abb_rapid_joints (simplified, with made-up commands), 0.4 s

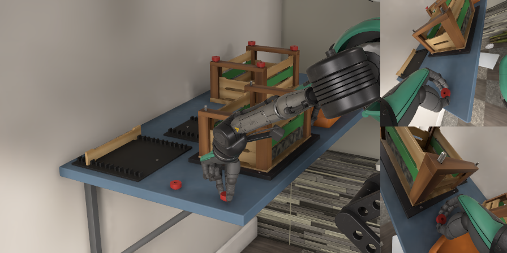R joints 62 89 -75 140 51 -43 34, 386 -212 22, -2 0 -100, 87 50 -1, 19, tips 16 29 124, 24 63 126, 7 62 125, -10 43 56, -22 42 51. L joints 52 108 -70 133 103 -27 -33, 355 306 23, 0 0 -100, -70 72 0, 18, tips 15 -30 124, 24 -63 125, 6 -65 125, -10 -43 56, -22 -42 51. Torso joints 194. Base. Camera -284 1435 667, 51 -79 -35, -84 -54 -3
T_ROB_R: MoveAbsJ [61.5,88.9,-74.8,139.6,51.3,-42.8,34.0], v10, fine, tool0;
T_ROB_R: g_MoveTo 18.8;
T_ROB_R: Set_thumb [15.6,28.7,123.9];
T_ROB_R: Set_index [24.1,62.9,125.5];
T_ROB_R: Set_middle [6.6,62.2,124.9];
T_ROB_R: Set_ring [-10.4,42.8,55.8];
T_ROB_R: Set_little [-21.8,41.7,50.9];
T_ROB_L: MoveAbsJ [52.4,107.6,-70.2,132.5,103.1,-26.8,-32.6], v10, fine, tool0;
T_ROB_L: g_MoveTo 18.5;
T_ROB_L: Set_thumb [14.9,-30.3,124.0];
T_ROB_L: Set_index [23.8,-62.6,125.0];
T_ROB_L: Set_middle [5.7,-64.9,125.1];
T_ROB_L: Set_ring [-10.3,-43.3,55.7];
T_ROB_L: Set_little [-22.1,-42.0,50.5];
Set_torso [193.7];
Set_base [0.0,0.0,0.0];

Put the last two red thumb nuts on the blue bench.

T_ROB_R: MoveAbsJ [60.3,88.2,-75.6,139.1,48.3,-42.1,35.9], v30, fine, tool0;
T_ROB_R: g_MoveTo 3.3;
T_ROB_R: Set_thumb [17.6,46.4,118.4];
T_ROB_R: Set_index [22.0,51.8,121.7];
T_ROB_R: Set_middle [6.4,55.8,122.5];
T_ROB_R: Set_ring [-10.7,43.0,55.8];
T_ROB_R: Set_little [-21.4,41.7,50.9];
T_ROB_L: MoveAbsJ [51.5,106.5,-70.9,131.5,101.7,-25.2,-32.1], v20, fine, tool0;
T_ROB_L: g_MoveTo 3.2;
T_ROB_L: Set_thumb [16.0,-47.3,118.5];
T_ROB_L: Set_index [22.8,-55.5,122.5];
T_ROB_L: Set_middle [5.5,-56.3,121.6];
T_ROB_L: Set_ring [-10.7,-42.8,55.4];
T_ROB_L: Set_little [-21.7,-41.9,50.4];
Set_base [0.2,0.0,0.0];
